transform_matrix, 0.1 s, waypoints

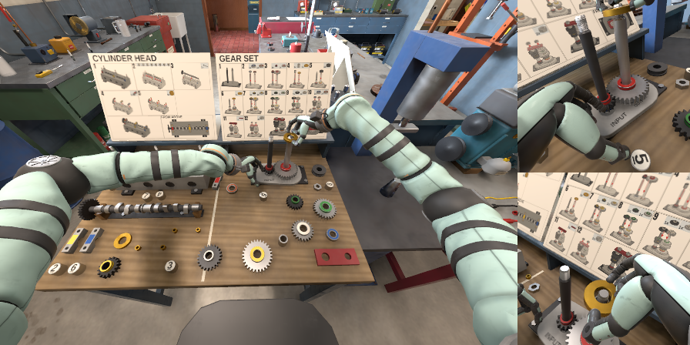R 609 -117 190, -10 54 -84, 98 18 0, 27, tips 13 12 91, 13 67 91, 5 38 52. L 536 -15 84, -14 -51 -85, -96 28 -1, 39, tips 13 -4 105, 13 -73 106, 5 -37 62. Base. Head -1 41. Camera 142 -2 549, 66 -2 -75, -2 -100 0
right matrix: -0.151 0.984 -0.098 0.609 0.822 0.180 0.541 -0.117 0.550 0.001 -0.835 0.190; gripper: 0.027; thumb: 0.013 0.012 0.091; index: 0.013 0.067 0.091; middle: 0.005 0.038 0.052
left matrix: -0.246 -0.959 -0.140 0.536 -0.813 0.283 -0.509 -0.015 0.528 -0.011 -0.849 0.084; gripper: 0.039; thumb: 0.013 -0.004 0.105; index: 0.013 -0.073 0.106; middle: 0.005 -0.037 0.062
base: 0.000 0.000 0.000
head: -0.023 0.720

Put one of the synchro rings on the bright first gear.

right matrix: -0.152 0.984 -0.093 0.609 0.824 0.179 0.538 -0.117 0.546 0.005 -0.838 0.176; gripper: 0.012; thumb: 0.015 0.019 0.090; index: 0.014 0.059 0.090
left matrix: -0.374 -0.901 -0.220 0.479 -0.768 0.433 -0.472 -0.027 0.521 -0.008 -0.854 0.087; gripper: 0.026; thumb: 0.013 -0.012 0.105; index: 0.013 -0.066 0.105
head: -0.027 0.719
